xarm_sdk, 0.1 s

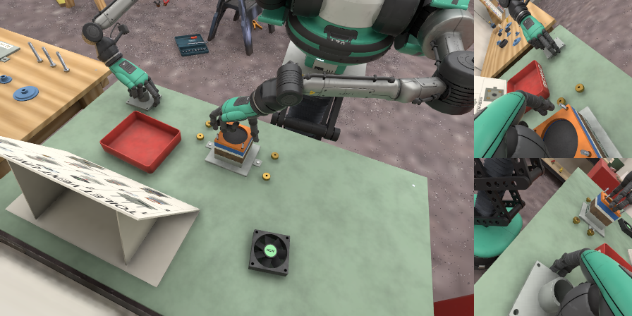R 320 -546 837, 0 1 -100, 9 100 1, 79, tips 14 -1 126, 23 93 126, 6 93 125, -10 43 56, -22 42 51. L 425 -195 918, 1 0 -100, 10 100 0, 96, tips 15 9 124, 24 -103 125, 7 -103 125, -9 -41 66, -21 -39 59. Camera 878 -85 1421, -59 -13 -80, -30 95 7
right.set_servo_cartesian([319.5, -546.0, 837.3, 179.3, -0.2, 174.8])
right.set_gripper_position(704)
right.move_thumb(14.4, -1.4, 125.7)
right.move_index(23.4, 93.1, 126.3)
right.move_middle(6.0, 93.2, 125.5)
right.move_ring(-9.7, 42.6, 56.1)
right.move_little(-22.0, 42.1, 50.8)
left.set_servo_cartesian([424.8, -195.3, 918.1, -180.0, 0.5, 174.5])
left.set_gripper_position(850)
left.move_thumb(14.9, 9.2, 124.0)
left.move_index(23.6, -102.6, 125.4)
left.move_middle(6.6, -103.3, 125.4)
left.move_ring(-9.5, -40.5, 65.8)
left.move_little(-21.0, -39.3, 59.2)

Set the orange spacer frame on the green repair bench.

right.set_servo_cartesian([318.7, -546.0, 832.9, 179.4, -0.1, 174.9])
right.set_gripper_position(572)
right.move_thumb(13.9, 15.9, 126.6)
right.move_index(22.5, 84.8, 126.9)
right.move_middle(5.9, 83.9, 124.5)
right.move_ring(-9.8, 42.8, 55.9)
right.move_little(-21.7, 42.1, 50.7)
left.set_servo_cartesian([424.9, -195.5, 911.7, -179.9, 0.5, 174.5])
left.move_thumb(14.7, 9.1, 124.0)
left.move_index(23.6, -102.8, 125.7)
left.move_middle(6.6, -103.1, 125.4)
left.move_ring(-9.5, -40.6, 65.8)
left.move_little(-21.6, -39.3, 59.4)
